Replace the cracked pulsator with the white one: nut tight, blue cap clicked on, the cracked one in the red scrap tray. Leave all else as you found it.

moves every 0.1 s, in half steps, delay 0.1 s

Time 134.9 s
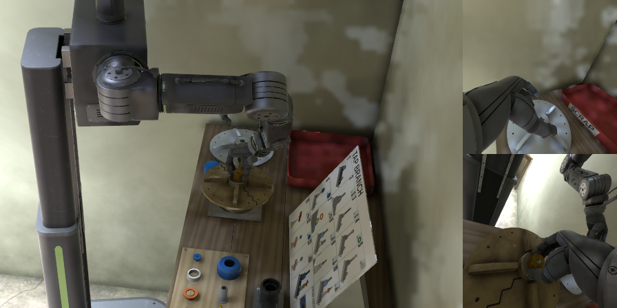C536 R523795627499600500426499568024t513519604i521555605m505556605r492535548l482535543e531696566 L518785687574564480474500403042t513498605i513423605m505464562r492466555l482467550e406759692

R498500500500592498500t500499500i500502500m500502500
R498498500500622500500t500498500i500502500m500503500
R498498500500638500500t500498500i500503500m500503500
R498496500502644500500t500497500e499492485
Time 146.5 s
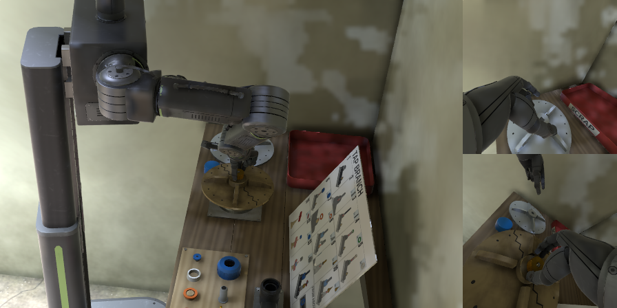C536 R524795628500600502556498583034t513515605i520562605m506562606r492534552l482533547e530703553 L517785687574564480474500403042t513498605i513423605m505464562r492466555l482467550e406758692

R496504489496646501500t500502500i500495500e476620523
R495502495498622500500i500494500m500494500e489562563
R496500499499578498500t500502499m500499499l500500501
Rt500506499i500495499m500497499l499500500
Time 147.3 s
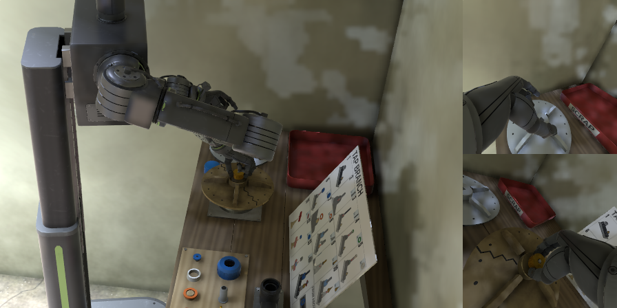C536 R523795627500600500598500521022t514521604i520555606m506557606r492533553l482533548e528718560 L518785687574564480474500403042t513498605i513423605m505464562r492466555l482467550e406759692

R497494497500476500500t500511497r500500498e506476491
R499494498500446500500r500500498l501500498
R499494498500408500500r500500498l500500498
R499494498502376500500
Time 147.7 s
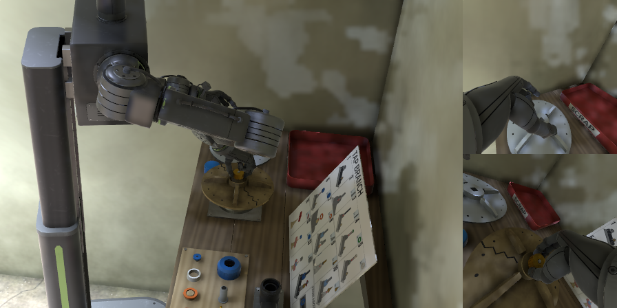C536 R524795627500600499590500544022t514521604i521555605m505556605r492533551l483533546e529713557 L518785687574564480474500403042t513498605i513423605m505464562r492466555l482467550e406758692

R497492497502358500500i498492498r500500498l500500498e510414455
R497492497502352500500e511402488
R498492500502350500500
R498492500500350500500t499512497r500501499l500501499
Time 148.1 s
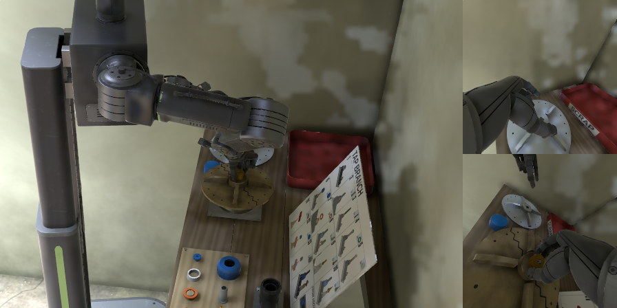C536 R523795627500600500531500595022t514521604i520554605m505556605r492533549l482533544e531699553 L518785686574564480474500403042t513498605i513423605m505464562r492466555l482467550e406759692

R499490498500350500500
R499490498502352500500e500464578
R499492498502352500500e500504564
R501494496500376500500i499494498m501495498r499501499l500501499e500526543
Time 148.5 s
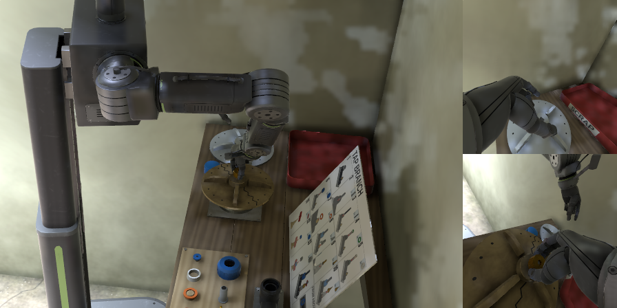C536 R523794627500600502451498587022t513519604i520553605m505554605r492534548l482534543e531691564 L518785687574564480474500403042t513498605i513423605m505464562r492466555l482467550e406758692

R501498494496420499500
R503498497496462499500
R500498498
Rr500501499
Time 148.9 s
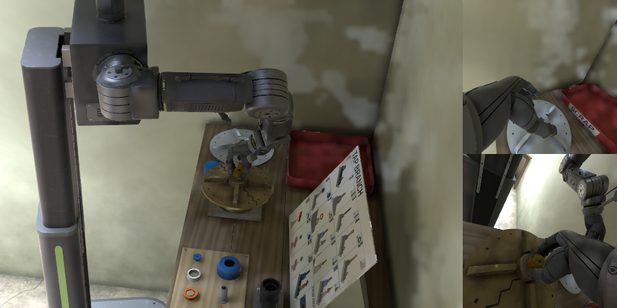C536 R523794627500600500424500565022t513520604i520554605m506555605r491535547l482535543e531694567 L517785687574564480474500403042t513498605i513423605m505464562r492466555l482467550e406758692

hold
R500496498
R500484500e501498486
R498470500e501486480
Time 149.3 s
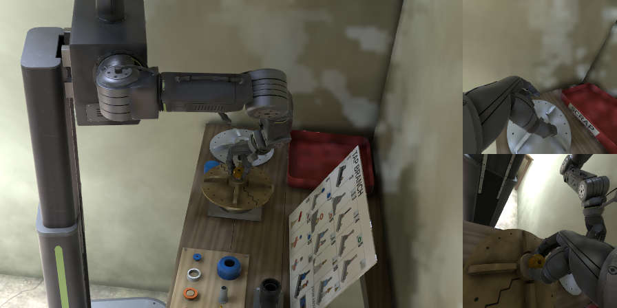C536 R523793627500600500424500565022t513520604i520554605m506556605r491536547l482535542e531694567 L518785687574564480474500403042t513498605i513423605m505464562r492466555l482467550e406758692

R499450498e501476469
R498438491503500497500e500466463
R497444467510500492500
R495458441520500484500 L497498495
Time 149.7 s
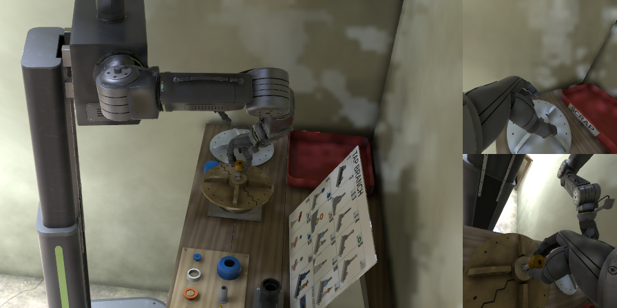C536 R523785626502600502424500565022t512520604i520554605m506556605r491536547l482535542e531689561 L518785687574564480474500403042t513498605i513423605m505464562r492466555l482467550e406758692

R495474417529500480500 L497500477500506502500
R494484402534498475500 L496502454501516502500
R493490396535498473500 L497506425503526505500
R491492397535500473500 L496508403503534505500
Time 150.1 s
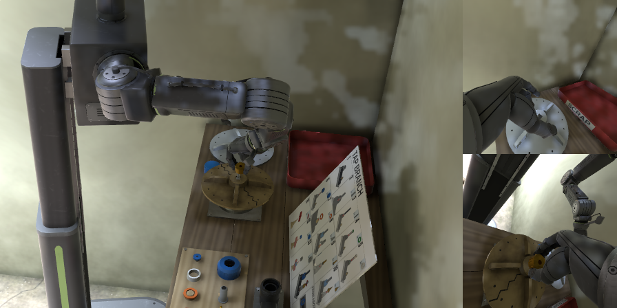C536 R523782612515597519423499564022t512520604i520554605m506556605r491536547l482535542e527687539 L517785681572565476468500405042t513498605i513423605m505464562r492466555l482467550e406758692

R490494399535500473500 L497510388503540505500e516508502
R490494399537500474500e401558333 L497512380503544505500e521510505
R494496400537500474500e376576336 L495512378505546505500e528512504
R495496398535500473500e360576353 L495512378504546507500e533516499
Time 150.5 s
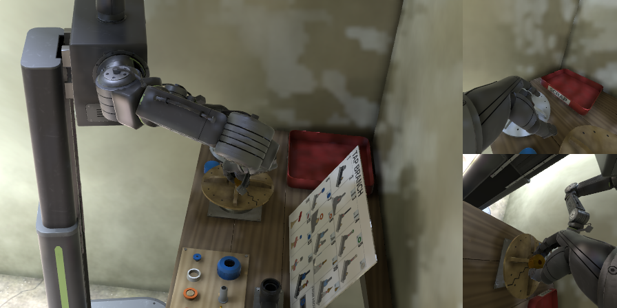C536 R523780596528587539423497564022t512520604i520554605m506556605r491536547l482535542e513695511 L517787661562568462447501415042t513498605i513423605m505464562r492466555l482467550e409760691

R497498399533500473500 L495512378504544507500e538518496
R495496405531500474500 L497512380503544507500
R496498421525500479500t502513497m499494499 L504518394503536505500
R497498442520502484500 L512522412501528504500
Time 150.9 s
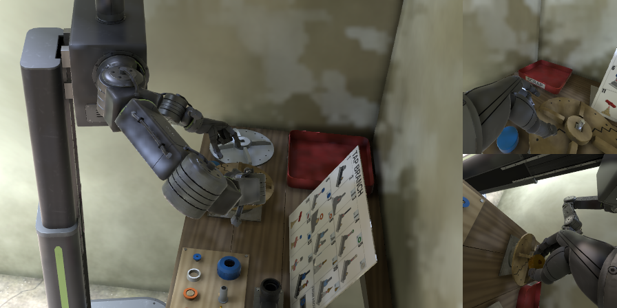C536 R523779581540574554422496563022t512520604i520554605m506556605r491536547l482535542e492703494 L516790641549571450429501430042t513498605i513423605m505464562r492466555l482467550e415763689

R497498467 L524530430
R499498485505500495500 L532534442
R499498498 L531534456500504500500e537520465
L524532469
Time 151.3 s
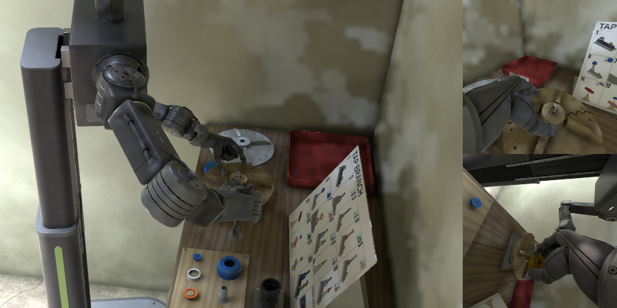C536 R523779576543569558422496563022t513520604i520554605m505556606r491536547l482535542e487704492 L521795630545572447424500435042t513498605i513423605m505464562r492466555l482467550e422767682

L512530482
L506528491
L500518498
hold
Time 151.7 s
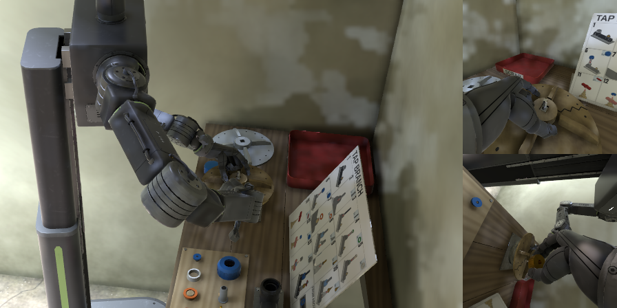C536 R523779576543570558422496563022t513520604i520554605m505555606r491536547l482535542e487704492 L523800628545572447424500436042t513498605i513423605m505464562r492466555l482467550e424769680

L498502501
hold
hold
Rt500514497i499494499
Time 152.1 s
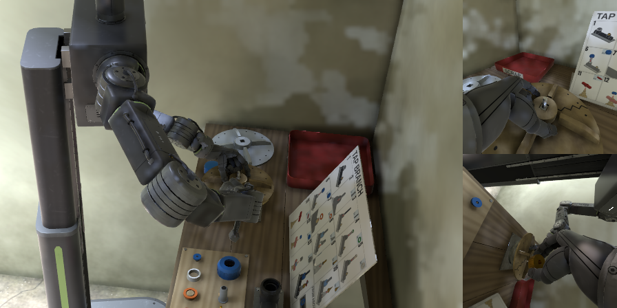C536 R523779576543570558422496563022t513520604i520554605m505555606r491536547l482535542e487704492 L523800628545572447424500436042t513498605i513423605m505464562r492466555l482467550e424769680

hold
R497498505
L497498503
R497498505
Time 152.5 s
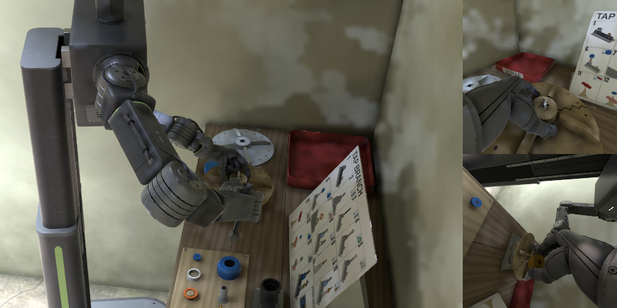C536 R523779577543570558422496563022t513521604i520554606m505556606r491536547l482535542e487704492 L523800628545572447424500436042t513498605i513423605m505464562r492466555l482467550e424769680

hold
hold
hold
L498500501498500500500t500496500i500507500
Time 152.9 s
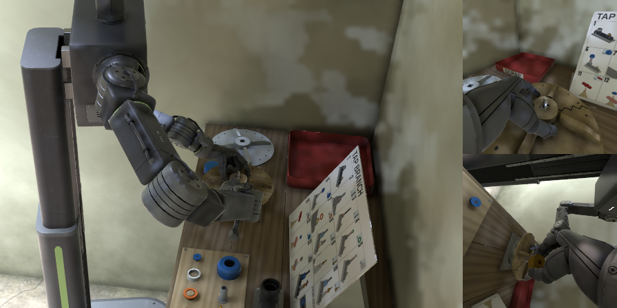C536 R523779577543570558422496563022t513521604i520554606m505556606r491536547l482535542e487704492 L523800628545572447424500436042t513498605i513423605m505464562r492466555l482467550e424769680

L498502501t500491500i500512500
Lt500490500i500513500
Lt500491500i500512500
Lt500499500i500504500
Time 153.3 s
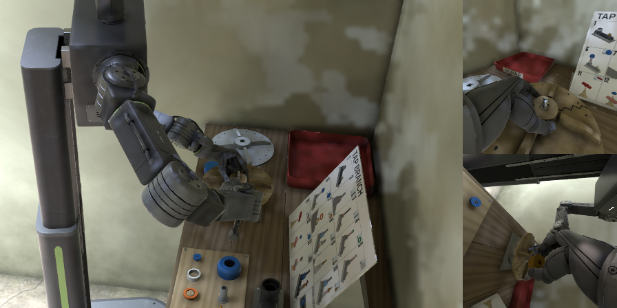C536 R523779577543570558422496563022t513521604i520554606m505556606r491536547l482535542e487704492 L523800628545572447423500436031t513492605i513433605m505464562r492466555l482467550e423768680

Lt500487499i501515498m500500498r500500498l500500498
Rt499513496m500494497 Lt501475496i503525494m500500497
L498500501t502471494i504529492r500500497
Lt502469492i504531490m500500497l500500498
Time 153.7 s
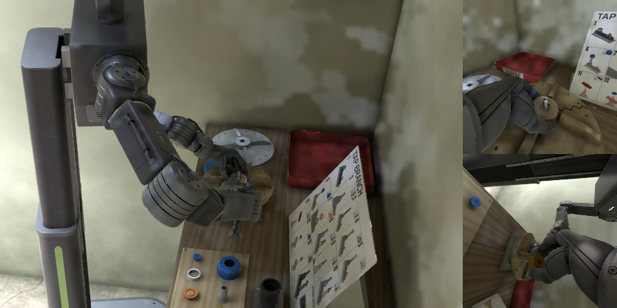C536 R523779577543570558422496563022t512521604i520554606m505556605r491536547l482535542e487704492 L523800628545572447424500436029t513491605i513434605m505463560r492466553l482467548e423768680

Lm500500497r500500498
L500492502r500500498l501500498
L498478501t502470493m500500497r500500498l501500498
L498464501
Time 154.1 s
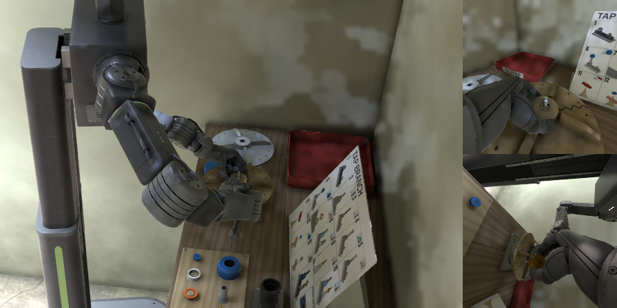C536 R523779577543570558422496563022t512521604i520554606m505556605r491536547l482535542e487704492 L523800628545572447424500436029t512490604i514434606m505463556r492467551l483467546e424768680

L498456501t504470493m500500498r499500498l500500498
L498448501m500500498
Rt502512497m500493498 L498438501e511500507
L508434510m500499498r500499499l500499499e521502509
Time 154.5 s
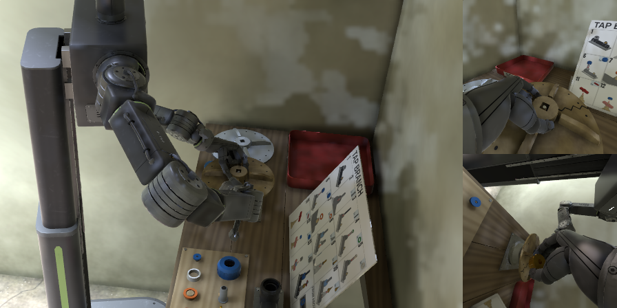C536 R523779577543570558422496563022t512521604i520554606m505556605r491536547l482535542e487704492 L523792628545572447424500436029t512491605i514435605m505463554r492467549l482467544e424768681

L526436522500498500500e535504510
L551454538500494500500e551506512
L577476557500490500500e566504515
L597494570498488500500t505469493r500499499l500499499e574502517
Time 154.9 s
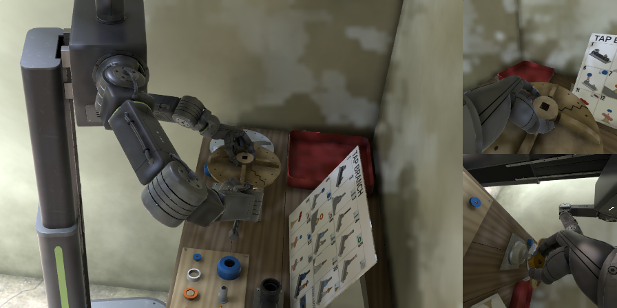C536 R523779577543570558422496563022t513521604i520554606m505556605r491536547l482535542e487704492 L530784633546572448425500434029t512491605i514435605m505462553r492466548l482466544e431769682

L607504578500486500500e578500518
L609506581500486498500e580496517
L609508581500486498500e581494515
L609508581500486498500e583490513
